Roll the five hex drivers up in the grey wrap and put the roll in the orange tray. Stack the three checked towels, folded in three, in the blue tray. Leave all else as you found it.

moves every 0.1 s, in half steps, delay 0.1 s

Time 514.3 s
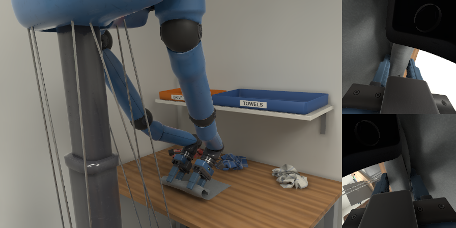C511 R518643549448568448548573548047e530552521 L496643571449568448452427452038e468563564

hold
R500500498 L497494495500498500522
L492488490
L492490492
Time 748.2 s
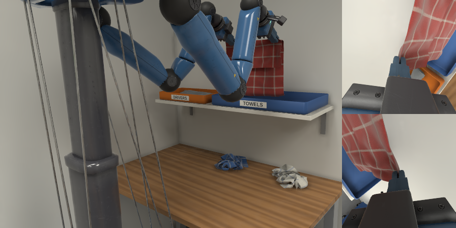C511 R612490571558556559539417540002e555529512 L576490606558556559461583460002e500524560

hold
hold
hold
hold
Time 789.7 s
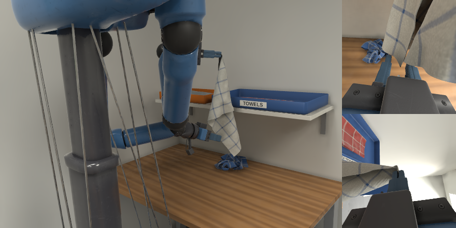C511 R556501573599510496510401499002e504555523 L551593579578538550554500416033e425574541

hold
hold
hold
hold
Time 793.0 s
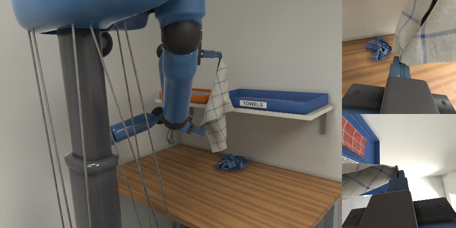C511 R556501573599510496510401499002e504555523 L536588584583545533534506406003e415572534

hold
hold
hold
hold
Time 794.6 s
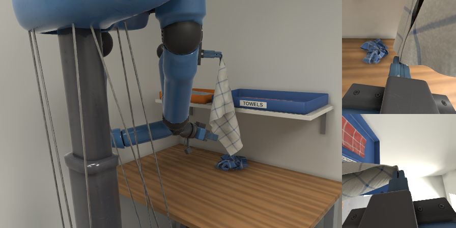C511 R556501573599510496510401499002e504555523 L550593579579538548552501415003e425574541

L494498499506496489500
L489500496512496481500
L486502493513496483500
L488500490510496488500
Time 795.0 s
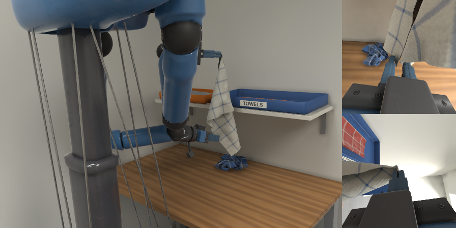C511 R556501573599510496510401499002e504555523 L550593578580528553556500417026e423573541

L493500495505498493500
hold
hold
hold
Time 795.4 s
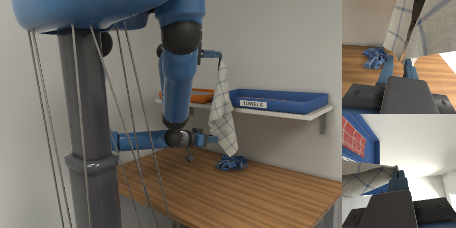C511 R556501573599510496510401499002e504555523 L548594577580521555557500418026e421573542

hold
hold
hold
hold
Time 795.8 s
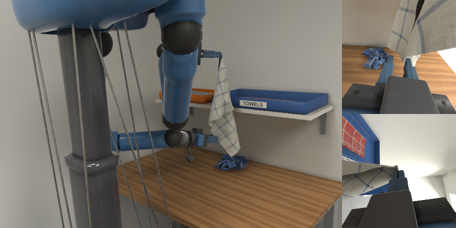C511 R556501573599510496510401499002e504555523 L548594577580521555557500418026e421573542

hold
hold
hold
hold
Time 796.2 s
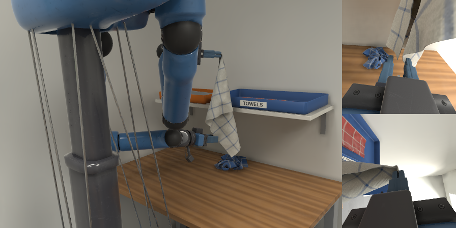C511 R556501573599510496510401499002e504555523 L548594577580521555557500418026e421573542

hold
hold
hold
hold
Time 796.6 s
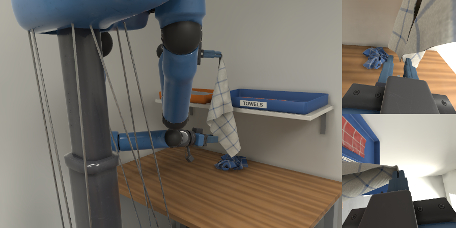C511 R556501573599510496510401499002e504555523 L548594577580521555557500418026e421573542

hold
hold
hold
hold
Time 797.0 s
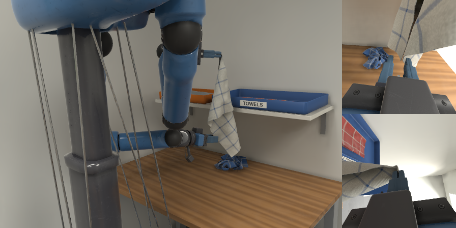C511 R556501573599510496510401499002e504555523 L548594577580521555557500418026e421573542

hold
hold
hold
hold
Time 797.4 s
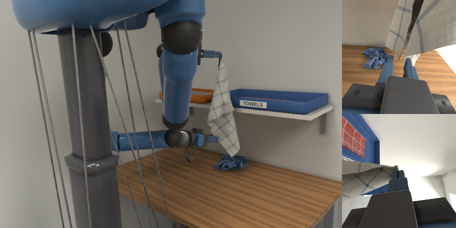C511 R556501573599510496510401499002e504555523 L548594577580521555557500418026e421573542

hold
hold
hold
hold
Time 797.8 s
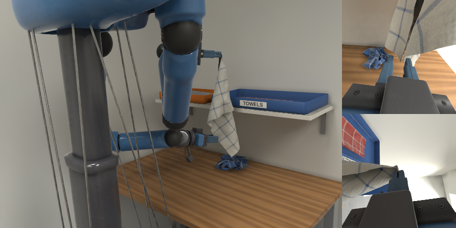C511 R556501573599510496510401499002e504555523 L548594577580521555557500418026e421573542

hold
hold
hold
hold
hold
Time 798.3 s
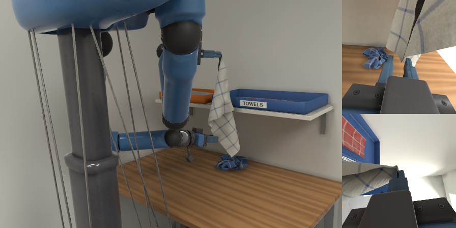C511 R556501573599510496510401499002e504555523 L548594577580521555557500418026e421573542

hold
hold
hold
hold
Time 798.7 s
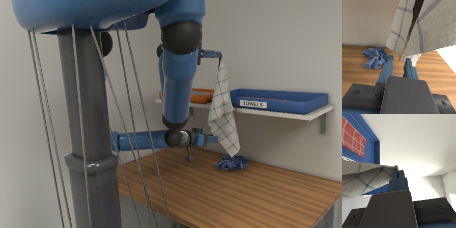C511 R556501573599510496510401499002e504555523 L548594577580521555557500418026e421573542

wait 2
L500500498
L493504497503500497500
L487508495505498493500
L479512490506498490500
L477516489508498490500
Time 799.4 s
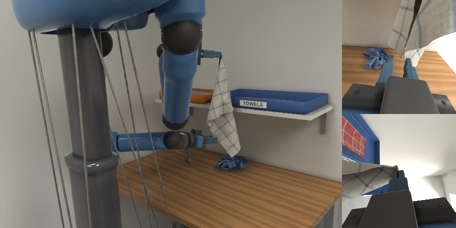C511 R556501573599510496510401499002e504555523 L546595577581517557558500418026e419573542

L479514490508498490500
L486510493507500492500
hold
L498500500500500498500
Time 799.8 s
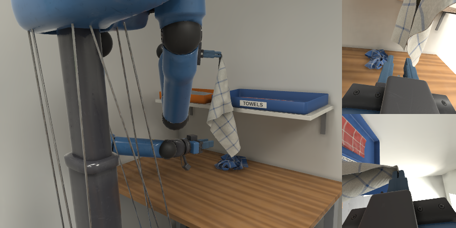C511 R556501573599510496510401499002e504555523 L542598575581509558558500419026e417572543

hold
L500500500
hold
hold
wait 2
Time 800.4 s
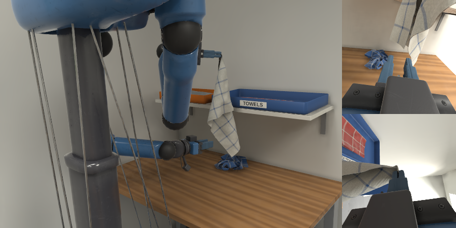C511 R556501573599510496510401499002e504555523 L542598575581509558558500419026e417572543

L505504505503498497500
L510510510507496492500
L515510513508494490500
L518508517510494488500
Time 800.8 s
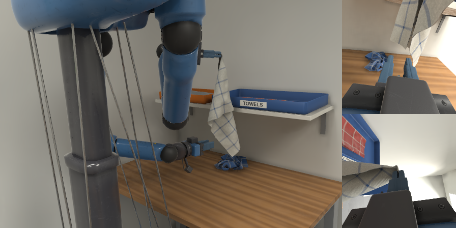C511 R556501573599510496510401499002e504555523 L543599576580504560560500420026e419573543

L518504517510494488500
L517500513510494488500
L515494511508494490500
L512488510505496495500
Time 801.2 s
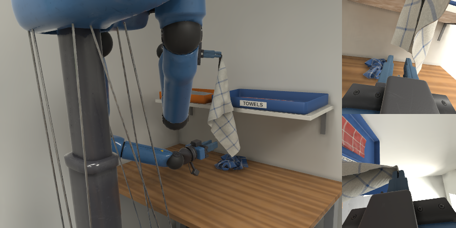C511 R556501573599510496510401499002e504555523 L548600580577492563563500423026e428574542

L510478508503498495500
L510472506503498495500
L507474505503498497500
L505478503
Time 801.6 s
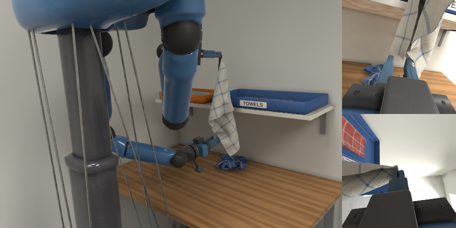C511 R556501573599510496510401499002e504555523 L550595581575487565565500424026e431574542

hold
L500496500
hold
hold
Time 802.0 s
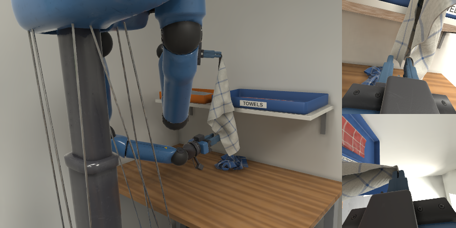C511 R556501573599510496510401499002e504555523 L550593582575487565565500424026e431574542

hold
hold
hold
hold
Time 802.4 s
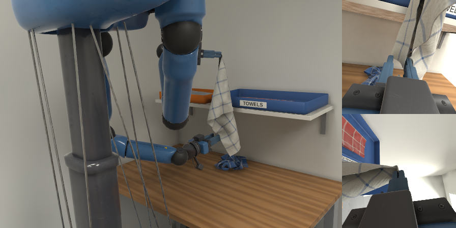C511 R556501573599510496510401499002e504555523 L550593582575487565565500424026e431574542

hold
hold
hold
hold
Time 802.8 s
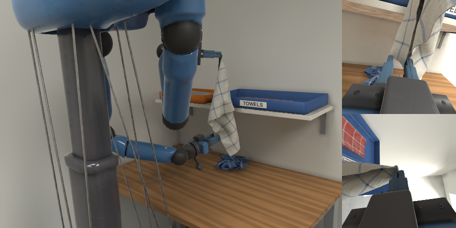C511 R556501573599510496510401499002e504555523 L550593582575487565565500424026e431574542

hold
hold
hold
hold
L500500500500500498474
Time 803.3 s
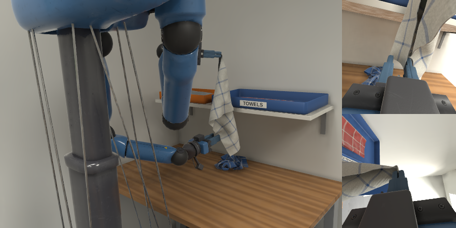C511 R556501573599510496510401499002e504555523 L550593582575487565565500424026e431574542

hold
hold
hold
hold
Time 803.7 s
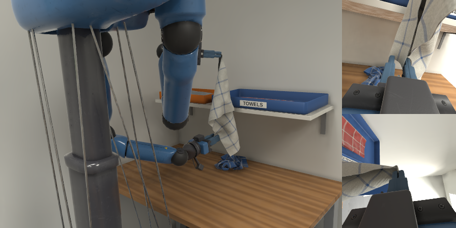C511 R556501573599510496510401499002e504555523 L550593582575486565565499424013e431574542

hold
hold
hold
hold
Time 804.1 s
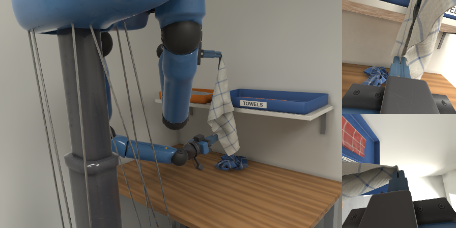C511 R556501573599510496510401499002e504555523 L550593582575486565565499424002e431574542

hold
hold
hold
hold
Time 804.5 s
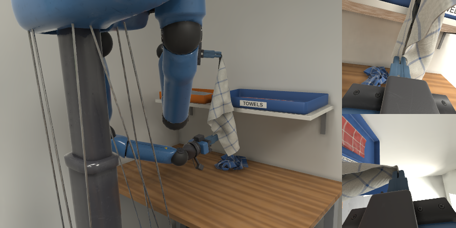C511 R556501573599510496510401499002e504555523 L550593582575486565565499424002e431574542

hold
hold
hold
hold
R504504499500498502500 L492496502498502509500
